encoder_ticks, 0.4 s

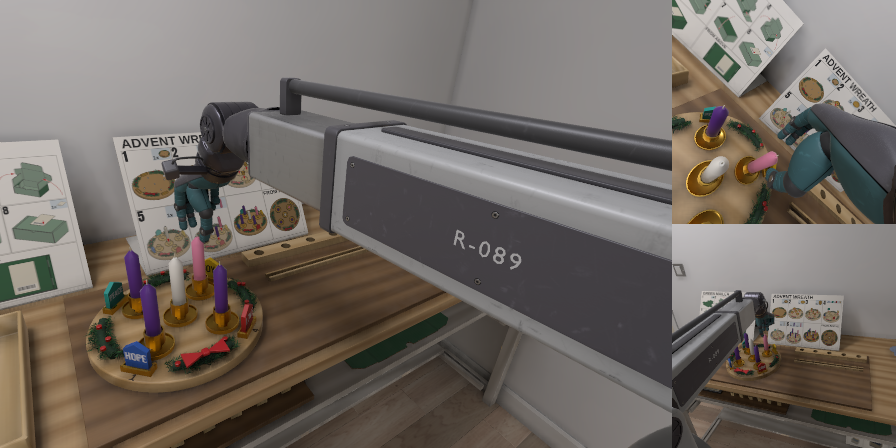R joints -10 88 121 1 -51 -2, 749 135 173, 1 0 -100, 98 19 0, 46, tips 15 17 122, 24 78 123, 6 78 123, -8 30 73, -18 31 65. Torso joints 693. Base. Camera 126 280 493, 73 -53 -43, -54 -84 10
1939,3050,121,2056,1470,2030,46,15,17,122,24,78,123,6,78,123,-8,30,73,-18,31,65,693,0,0,2048

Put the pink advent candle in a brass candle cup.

1973,3095,117,2037,1426,2069,65,15,7,122,24,87,123,6,87,123,-9,31,77,-18,32,69,693,0,0,2048
